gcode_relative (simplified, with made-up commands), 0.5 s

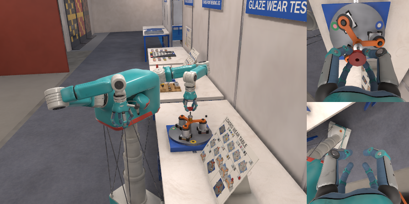R 343 -330 333, 0 0 -100, -40 -92 0, 38, tips 0 -26 123, 26 0 123, 0 26 123, -25 0 123. L 358 215 228, -1 4 -100, 2 100 4, 34, tips 0 23 122, 24 0 122, 0 -25 122, -24 0 122. Base. Camera 1217 -1003 897, -64 66 -38, 73 69 -4

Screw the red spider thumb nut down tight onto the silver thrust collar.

T1 G91 G1 X0.0 Y0.0 Z0.0 A0.0 B0.0 C0.0 S37.6
T2 G91 G1 X2.1 Y4.0 Z-8.4 A-1.0 B0.4 C0.0 S19.5
